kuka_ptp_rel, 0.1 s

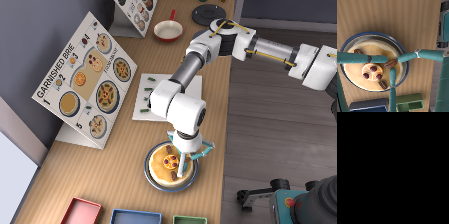R joints 105 30 -82 98 -89 98 111, 552 -34 23, 0 0 -100, -72 69 0, 26, tips 0 -19 166, 17 9 167, -17 10 167. Torso joints 160. Camera 548 341 841, 8 -58 -81, -100 -8 -5

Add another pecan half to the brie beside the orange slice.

PTP_REL {A1 0.58, A2 0.21, A3 0.33, A4 -0.01, A5 0.39, A6 0.54, A7 -0.66}
GRIP(26.2)
